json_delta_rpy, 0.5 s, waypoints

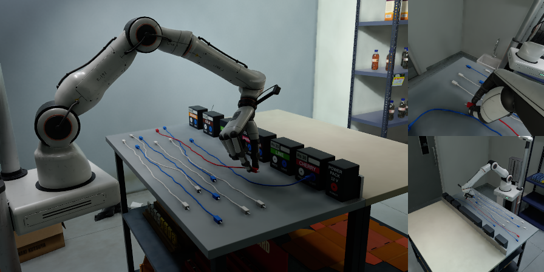R 564 -276 72, 6 -37 -93, -100 -1 -6, 0, tips 21 52 177, 23 81 179, 9 62 93, -14 58 82, -30 58 74. Base. Camera -206 -1062 492, 57 77 -28, 80 -61 -4

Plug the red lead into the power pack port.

{"arm": {"position": {"x": 2.4, "y": -58.8, "z": 29.7}, "rotation": {"roll": -0.6, "pitch": 0.5, "yaw": 20.2}, "thumb": {"thumb_x": 2.0, "thumb_y": 17.0, "thumb_z": -5.0}, "index": {"index_x": 2.5, "index_y": -15.3, "index_z": -5.0}, "middle": {"middle_x": 0.0, "middle_y": 1.7, "middle_z": -2.7}, "ring": {"ring_x": -0.6, "ring_y": 3.2, "ring_z": -3.0}, "little": {"little_x": 0.1, "little_y": 0.7, "little_z": -1.3}}, "base": {"forward": 0.1, "left": 0.1, "turn_left": 0.0}}
